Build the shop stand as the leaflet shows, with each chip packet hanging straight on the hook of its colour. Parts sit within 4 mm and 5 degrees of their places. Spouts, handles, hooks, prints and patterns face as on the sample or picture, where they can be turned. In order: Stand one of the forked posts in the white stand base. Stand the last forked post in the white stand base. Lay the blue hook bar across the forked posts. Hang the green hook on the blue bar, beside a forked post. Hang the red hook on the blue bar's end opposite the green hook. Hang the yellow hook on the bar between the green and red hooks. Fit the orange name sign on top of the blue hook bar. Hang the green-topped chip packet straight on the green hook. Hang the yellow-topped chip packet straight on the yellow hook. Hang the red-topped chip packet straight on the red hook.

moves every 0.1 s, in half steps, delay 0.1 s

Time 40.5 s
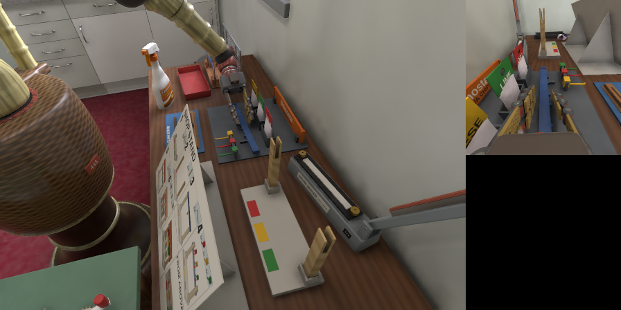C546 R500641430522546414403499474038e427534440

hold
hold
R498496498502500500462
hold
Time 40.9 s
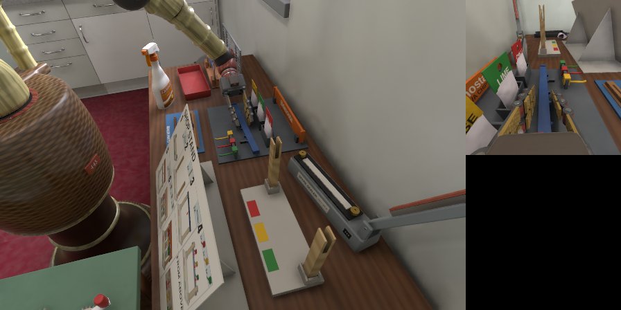C546 R500643430523547414403499474038e427536440

hold
hold
hold
hold
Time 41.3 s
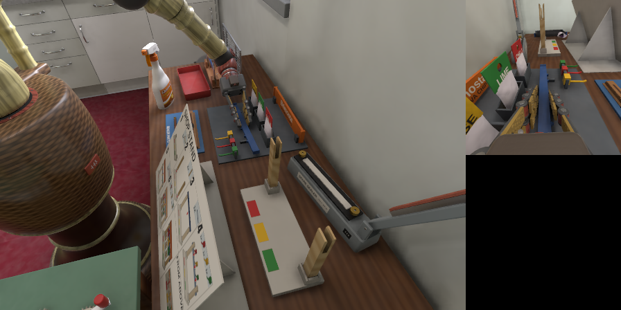C546 R500643430523547415403499474022e427536440

hold
hold
hold
hold
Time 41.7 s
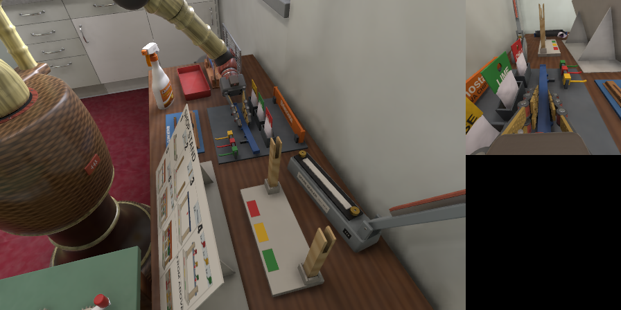C546 R500643430523547415403499474021e427536440

hold
hold
R498476498498500502500
R498454496496500504500
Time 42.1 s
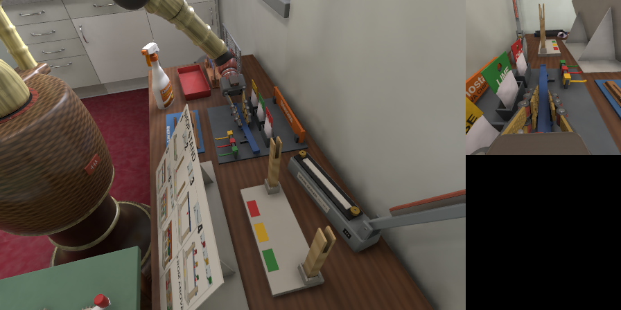C546 R500643430523547415403499474021e427536440

R498426488490500512500
R497412476485500520500
R499402464481500529500
R501400452479502531500
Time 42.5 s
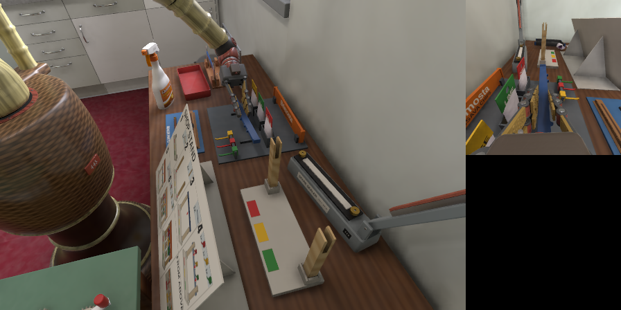C546 R500628427519543411405487473021e428527439

R502404440479504533500
R506408434479506533500
R510414428479506533500
R512420424481506533500
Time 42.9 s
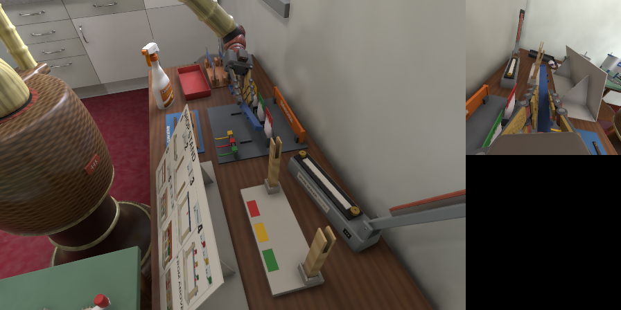C546 R501609415508533406410461479021e432517434

R514426418483506535500
R517432415485508534500
R519438413487508534500
R521444409487508534500
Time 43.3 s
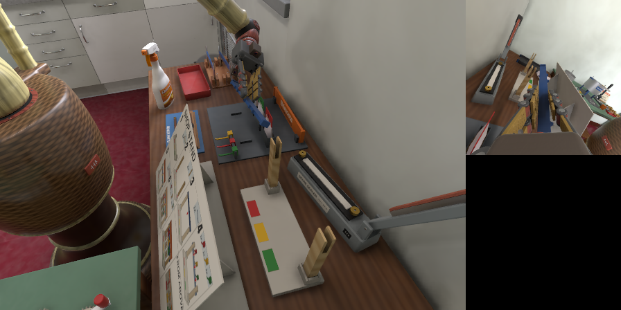C546 R505594398496523403422438489021e437510426

R523450407487508534500
R527456405489508534500
R529464403493506536500
R529470403495506536500
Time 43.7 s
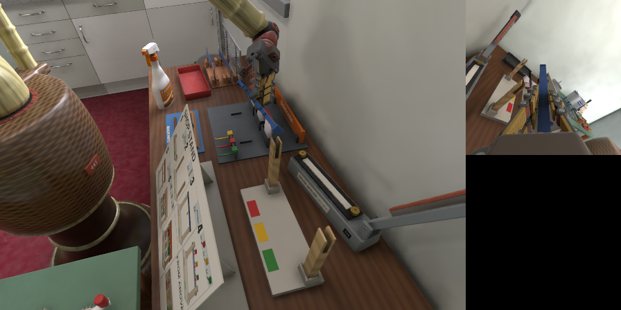C546 R511585379485513402441420498021e444510415

R531476401495506536500
R533484401497506536500
R535492401499504538500
R535500401499504538500
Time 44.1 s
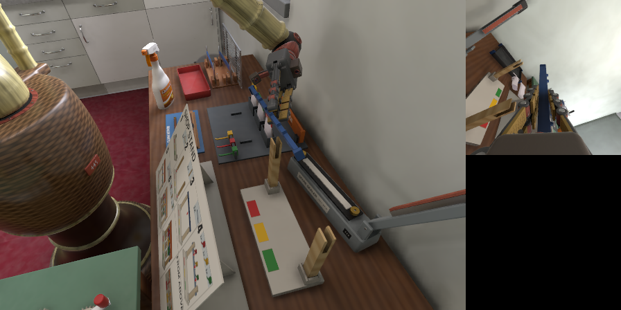C546 R518581358477506403464407502021e451513404

R535512403501502536500
R535522407503502534500
R530534423503500530500
R522542443503498526500
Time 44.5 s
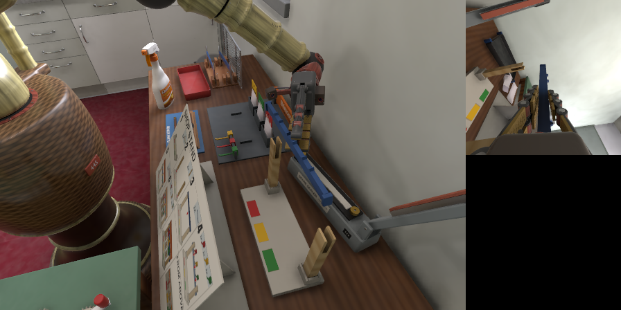C546 R526585338473501404490401501021e458523392

R513538466503496518500
R506528484502496510500
R500514494
hold
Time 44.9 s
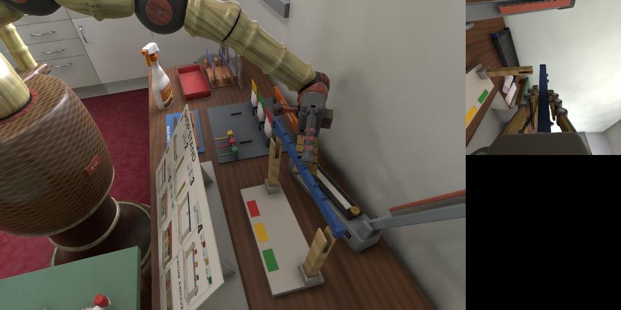C546 R529593332474500403502400500021e460534388

hold
hold
R494506498
R492516498
R492520498500500502500
